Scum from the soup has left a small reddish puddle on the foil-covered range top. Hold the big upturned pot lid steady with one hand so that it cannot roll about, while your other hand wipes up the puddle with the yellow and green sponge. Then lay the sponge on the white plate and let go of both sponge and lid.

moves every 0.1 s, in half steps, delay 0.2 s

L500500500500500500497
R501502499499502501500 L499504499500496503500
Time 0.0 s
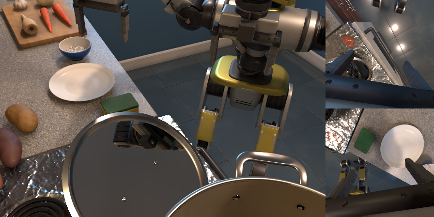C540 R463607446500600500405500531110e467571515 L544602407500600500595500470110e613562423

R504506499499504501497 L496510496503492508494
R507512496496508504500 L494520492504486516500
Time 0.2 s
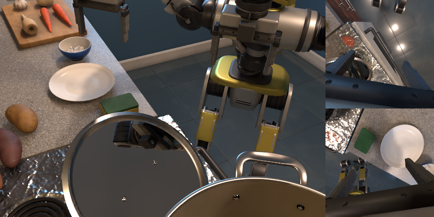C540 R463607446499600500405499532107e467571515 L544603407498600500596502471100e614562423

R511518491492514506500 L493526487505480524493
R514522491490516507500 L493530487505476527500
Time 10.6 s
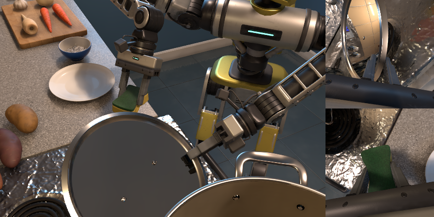C540 R478642427477586455411501546046e455593514 L518647379417544466519581556018e615574412

R497500500503502500500
hold
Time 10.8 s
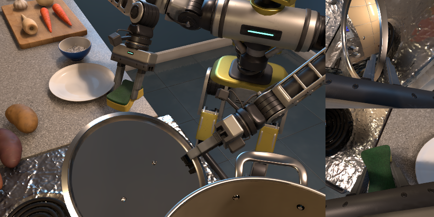C540 R476642428476586455412501548046e455595516 L518647379417544466519581556018e615574412

hold
R486502511500506500500
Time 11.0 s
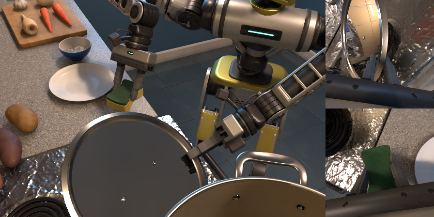C540 R476641428476587456412500548046e455594516 L518647379417544466519581556018e615574412

R469504526500512500500
R450506543500520500500
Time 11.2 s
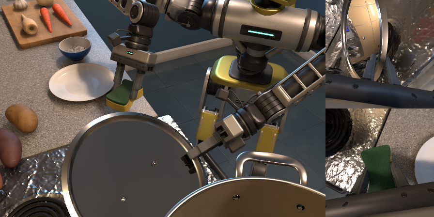C540 R475642429475587457413500550046e454596517 L518647379417544466519581556018e615574412

R434506556501528501500
R426508562500532500500
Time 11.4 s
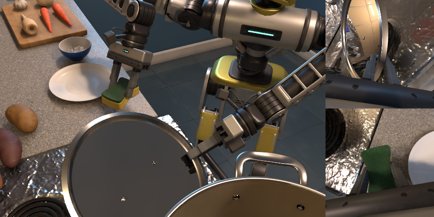C540 R468642435471587459419500558046e453603521 L518647379417544466519581556018e615574412

R424508563500532500500e510622532
R424510563501530501500e519600527
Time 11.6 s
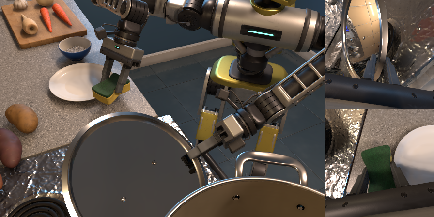C540 R462643440468587462424501565046e453617525 L518647379417544466519581556018e615574412

R427512563501528501500
R434518556501520501500
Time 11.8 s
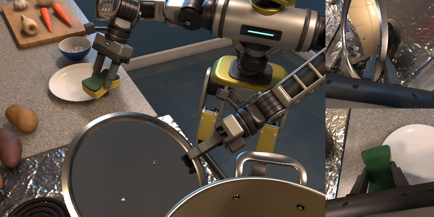C540 R454644447464587465432501573046e456629528 L518647379417544466519581556018e615574412

R444524549501512501500e527548532
R457530536e526534534
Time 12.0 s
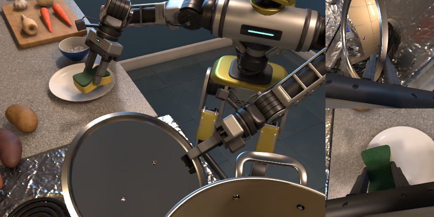C540 R446645453462587468437501578046e459637530 L518647379417544466519581556018e615574412

R472530523
R487524510501502501500
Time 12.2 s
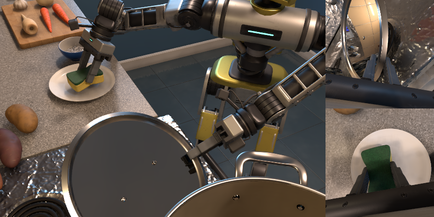C540 R441649457461587469439501579046e462641534 L518647379417544466519581556018e615574412

R497516503
R500508500
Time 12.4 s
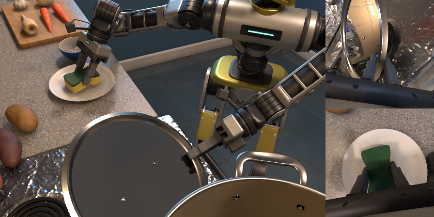C540 R440651458460587470440500580046e463644535 L518647379417544466519581556018e615574412

hold
hold
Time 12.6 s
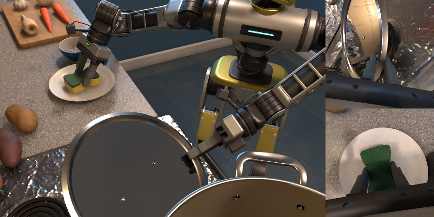C540 R440652459460586470440500580046e464644536 L518647379417544466519581556018e615574412

R500502500500500500539 L500502500500500497524
L501502501
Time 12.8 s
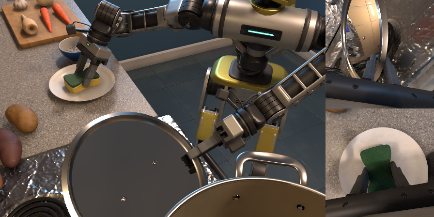C540 R440652459460587470440500580046e464644536 L518647379417544466519581556018e615574412

R501498501 L504500501
R503490503e497486506 L509494503
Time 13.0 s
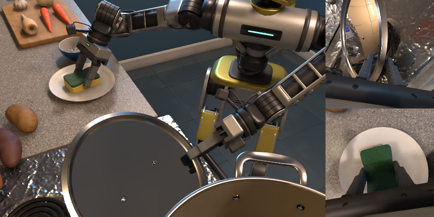C540 R440653459460587470440500580085e464644536 L518647380417545466520580556042e615574412

R511472508e493476507 L524486510
R521456515e490470507 L543476516
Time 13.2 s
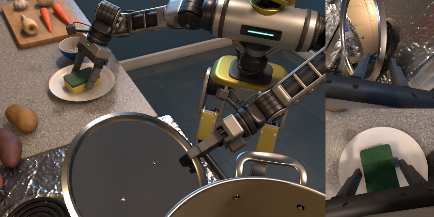C540 R440651459460587470440500580085e463643536 L520646380417545466520580556042e615573412

R530436524e487458507 L563466525
R533424527e484450504 L572462529
